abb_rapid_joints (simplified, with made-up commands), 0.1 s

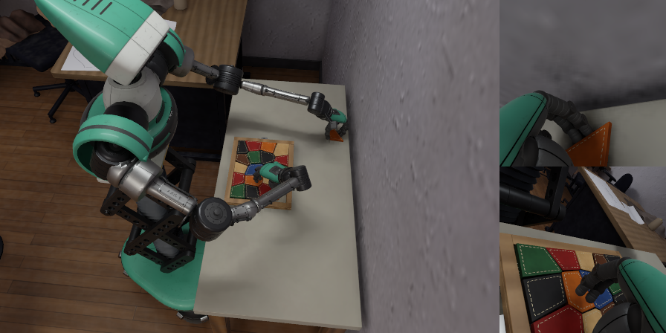R joints 66 23 -84 69 117 -81 -101, 403 -14 49, -11 13 -99, -73 66 17, 58, tips 16 9 124, 24 82 125, 7 82 126, -10 42 58, -22 42 53. L joints 48 20 -34 52 10 -61 49, 662 286 15, 1 -1 -100, -88 -48 0, 40, tips 15 -18 125, 24 -72 126, 6 -72 125, -10 -40 66, -22 -39 60. Torso joints 349. Base. Camera 422 -808 1196, -6 60 -79, 100 9 0
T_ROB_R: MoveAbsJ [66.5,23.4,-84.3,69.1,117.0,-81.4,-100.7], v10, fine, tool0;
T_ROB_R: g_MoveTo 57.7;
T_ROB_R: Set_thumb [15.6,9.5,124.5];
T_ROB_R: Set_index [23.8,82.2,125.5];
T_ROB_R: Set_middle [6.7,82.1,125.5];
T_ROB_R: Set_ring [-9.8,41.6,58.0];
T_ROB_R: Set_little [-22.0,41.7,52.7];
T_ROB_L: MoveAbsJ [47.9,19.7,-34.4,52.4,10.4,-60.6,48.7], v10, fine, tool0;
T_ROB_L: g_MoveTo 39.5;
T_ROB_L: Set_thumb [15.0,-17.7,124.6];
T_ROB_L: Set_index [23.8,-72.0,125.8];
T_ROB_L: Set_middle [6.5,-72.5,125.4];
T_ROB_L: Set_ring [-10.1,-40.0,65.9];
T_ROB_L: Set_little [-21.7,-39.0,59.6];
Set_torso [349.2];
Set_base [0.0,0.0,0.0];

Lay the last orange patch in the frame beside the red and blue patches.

T_ROB_R: MoveAbsJ [68.3,28.7,-84.3,74.7,118.0,-82.4,-99.6], v300, fine, tool0;
T_ROB_R: g_MoveTo 69.6;
T_ROB_R: Set_thumb [15.6,4.4,124.4];
T_ROB_R: Set_index [23.8,89.2,125.4];
T_ROB_R: Set_middle [6.7,88.8,125.3];
T_ROB_R: Set_ring [-9.8,40.6,61.0];
T_ROB_R: Set_little [-21.0,39.7,57.4];
T_ROB_L: MoveAbsJ [47.8,19.7,-34.4,52.3,10.3,-60.5,48.8], v10, fine, tool0;
T_ROB_L: g_MoveTo 23.9;
T_ROB_L: Set_thumb [15.0,-19.7,124.7];
T_ROB_L: Set_index [23.8,-70.0,125.8];
T_ROB_L: Set_middle [6.5,-71.5,125.4];
T_ROB_L: Set_ring [-10.0,-40.4,65.7];
T_ROB_L: Set_little [-21.4,-39.0,59.7];
Set_base [0.0,0.1,0.0];
